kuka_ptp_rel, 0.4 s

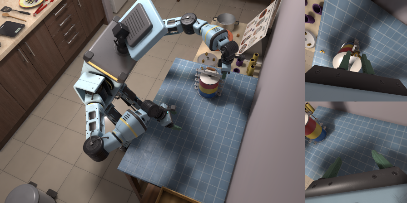R joints 123 62 -84 128 -104 64 35, 505 -193 205, 51 35 -78, 57 -82 1, 92. L joints 134 22 -104 57 -74 92 48, 649 202 203, 0 0 -100, 24 -97 0, 32. Torso joints 385. Base. Camera 760 -824 1376, -30 49 -82, 91 41 -9

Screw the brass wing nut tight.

L: PTP_REL {A1 -1.54, A2 0.40, A3 3.42, A4 0.24, A5 -2.83, A6 1.41, A7 -43.00}
L: GRIP(0.0)
